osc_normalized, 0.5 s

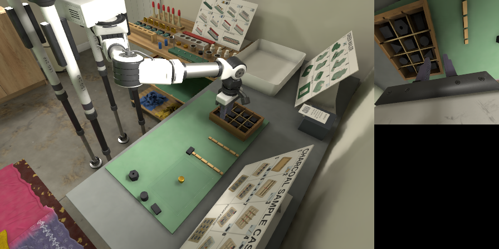R 762 88 893, 0 1 -100, -18 -98 -1, 31. Base. Camera 995 -563 1526, -38 58 -72, 82 56 2

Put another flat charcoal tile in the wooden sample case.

[-0.010, -0.750, 0.036, -0.008, 0.003, -0.032, 0.44, 0.000, 0.000, 0.000]
